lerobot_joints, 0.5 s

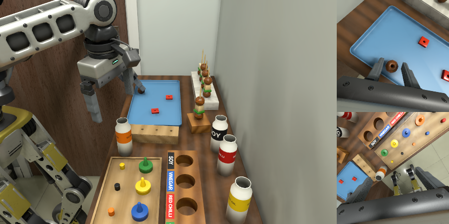R joints 112 25 -92 76 -70 97 -113, 497 -100 261, 1 9 -100, -24 -97 -9, 110. L joints 73 92 -95 134 -142 71 92, 365 414 43, 46 34 -82, 59 -81 0, 45. Torso joints 389. Base. Camera 743 -558 551, -21 82 -53, 97 25 0
{"right_j1.pos": 111.6, "right_j2.pos": 25.0, "right_j3.pos": -91.7, "right_j4.pos": 76.1, "right_j5.pos": -70.0, "right_j6.pos": 97.2, "right_j7.pos": -113.0, "right_grip.pos": 100, "left_j1.pos": 72.9, "left_j2.pos": 92.4, "left_j3.pos": -94.9, "left_j4.pos": 134.2, "left_j5.pos": -141.9, "left_j6.pos": 71.2, "left_j7.pos": 91.6, "left_grip.pos": 41, "t1.pos": 388.6, "forward.pos": 0.0, "left.pos": 0.0, "turn_left.pos": 0.0}

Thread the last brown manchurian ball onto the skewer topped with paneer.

{"right_j1.pos": 111.6, "right_j2.pos": 25.0, "right_j3.pos": -91.7, "right_j4.pos": 76.1, "right_j5.pos": -70.0, "right_j6.pos": 97.2, "right_j7.pos": -113.0, "right_grip.pos": 100, "left_j1.pos": 70.4, "left_j2.pos": 91.0, "left_j3.pos": -96.8, "left_j4.pos": 132.7, "left_j5.pos": -145.8, "left_j6.pos": 69.1, "left_j7.pos": 94.5, "left_grip.pos": 41, "t1.pos": 388.6, "forward.pos": 0.0, "left.pos": 0.0, "turn_left.pos": 0.0}
